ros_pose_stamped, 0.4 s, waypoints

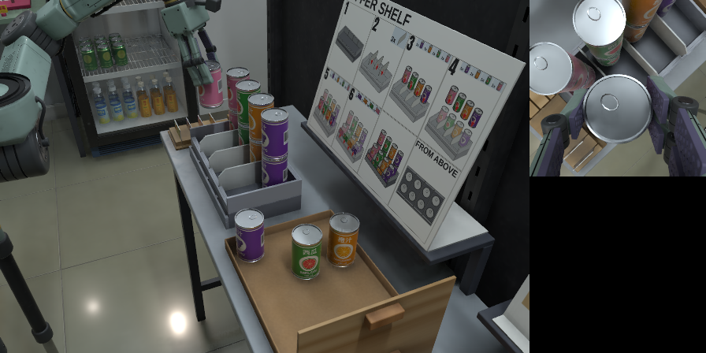R 618 148 246, 24 -25 -94, -69 -72 1, 52. Base. Camera 385 -776 655, 29 75 -59, 93 -37 -1
pose: {position: {x: 0.6175, y: 0.1476, z: 0.2465}, orientation: {x: 0.913, y: -0.368, z: 0.161, w: 0.071}}
gripper: {position: 0.0515}
base: {forward: 0.0000, left: 0.0000, turn_left: 0.000}

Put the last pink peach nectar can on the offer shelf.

pose: {position: {x: 0.6191, y: 0.1776, z: 0.1717}, orientation: {x: 0.887, y: -0.426, z: 0.157, w: 0.077}}
gripper: {position: 0.0419}
